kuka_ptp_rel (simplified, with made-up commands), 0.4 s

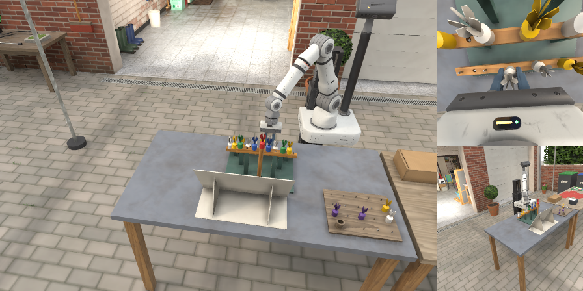R joints 51 19 117 17 35 -61, 398 -350 119, 24 -2 -97, -6 -100 0, 25. Torso joints 422. Base. Camera 1704 -461 1126, -78 -10 -62, -12 99 -1

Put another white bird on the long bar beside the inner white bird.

PTP_REL {A1 0.05, A2 2.53, A3 1.08, A4 2.59, A5 -3.61, A6 -2.81}
GRIP(17.4)
